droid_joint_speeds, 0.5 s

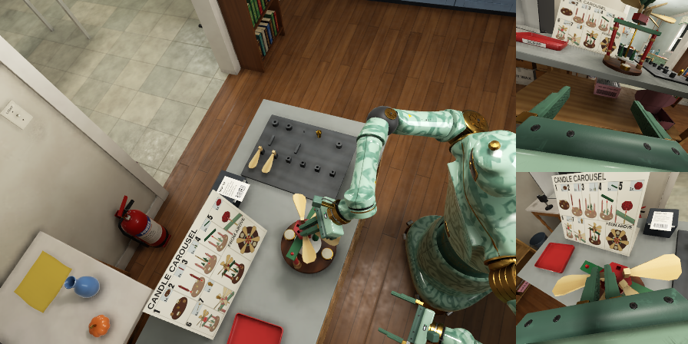R joints 133 1 -94 75 -137 88 48, 664 72 241, 77 11 -63, 11 -99 -4, 10. L joints -51 62 34 144 -50 -7 -69, 432 289 17, 87 -47 -17, -47 -88 4, 110. Torso joints 181. Base. Camera 598 398 1263, 18 -46 -87, -98 1 -20

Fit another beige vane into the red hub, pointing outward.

[-0.18, 0.31, 0.22, 0.22, 0.25, -0.42, -0.49, 1.00, 0.00, 0.00, 0.00, 0.00, 0.00, 0.00, 0.00, 0.00, 0.000, 0.000, 0.000, 0.000]
